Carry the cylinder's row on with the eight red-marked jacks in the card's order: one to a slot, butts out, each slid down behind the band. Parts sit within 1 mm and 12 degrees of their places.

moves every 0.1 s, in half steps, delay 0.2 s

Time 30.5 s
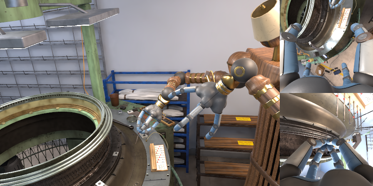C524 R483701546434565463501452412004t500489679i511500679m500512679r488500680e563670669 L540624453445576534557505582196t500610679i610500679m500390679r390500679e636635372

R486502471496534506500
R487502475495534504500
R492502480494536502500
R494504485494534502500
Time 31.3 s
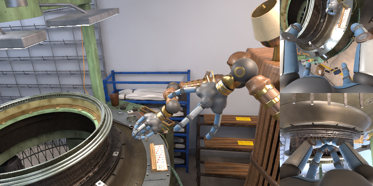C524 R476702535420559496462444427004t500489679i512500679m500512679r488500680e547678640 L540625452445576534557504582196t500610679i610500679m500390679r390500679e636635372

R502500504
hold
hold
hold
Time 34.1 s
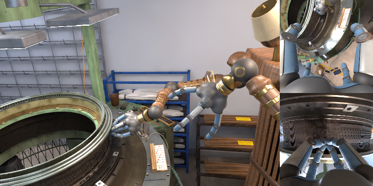C524 R442693535409541502470437429004t500489679i512500679m500512679r488500679e543673631 L540624453445576534557504582196t500610679i610500679m500390679r390500679e636635372

Ri496500497
R499496503498500501500
R493500503498500505500t500503498
R489504505499500509500
R487508505499500509500
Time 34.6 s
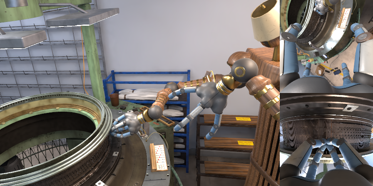C524 R442693535408540502470436429003t500488679i512500679m501511679r488500679e543674632 L540624453445576534557504582196t500610679i610500679m500390679r390500679e636635372

R485510506499500509500
R487510505t500504498i494501497m498494497r506502497
R491508504499500503500t500504498
R499504503t500501499i498501499m499497498r503501498
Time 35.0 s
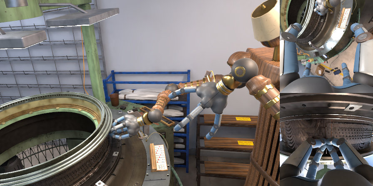C524 R439695535406534502475434429003t500489678i512499678m500511679r488500679e544677632 L540624453445576534557504582196t500610679i610500679m500390679r390500679e636635372

Rt500495500i505501500m499504499r497501499
Rt500491501i509501501m499508500r492501500
Rt500492501i509500501m500508500r492501500
Rm499508501r492501501
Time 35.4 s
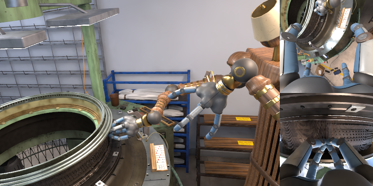C524 R438696535405532502476433429005t500488678i511500678m500513679r487500679e544678631 L540625453445576534557504582196t500610679i610500679m500390679r390500679e636635372

Rt500499500i502500501m500507501r493501501
Rm499506501r493501501
Rm498505502r494502502
Rm497505502r494503502
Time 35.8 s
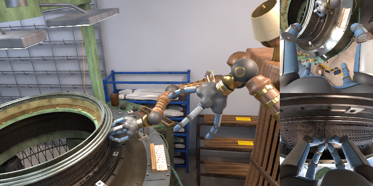C524 R439697535405532501476433429019t500480679i520500679m501518678r482499678e544678631 L540625452445576534557504582196t500610679i610500679m500390679r390500679e637635372

R502494506
R515494505
R523494503500500496500m496503501r495504502e499492503
R519496503m498501501r497503502
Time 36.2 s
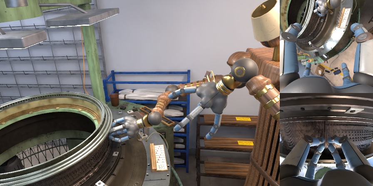C524 R439697535405532501477433429021t500480679i519500679m502521678r480498678e544679632 L540624453445576534557504582196t500610679i610500679m500390679r390500679e636635372

Rm500498500r502500500
Rm502497499r504498499
Rm502497499
R507500501
